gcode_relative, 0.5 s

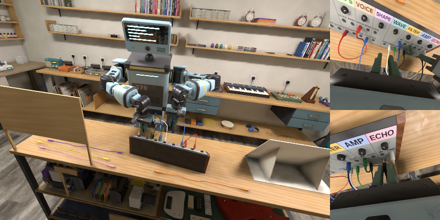R 493 51 137, -17 2 -99, -19 -98 2, 11. L 505 230 208, 2 -9 -100, -5 -99 9, 19. Base. Camera 1286 205 719, -88 -3 -47, -8 99 8

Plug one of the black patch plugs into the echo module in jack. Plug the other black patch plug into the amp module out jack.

T1 G91 G1 X17.7 Y-2.1 Z-25.9 A0.0 B0.0 C0.0 S0.0
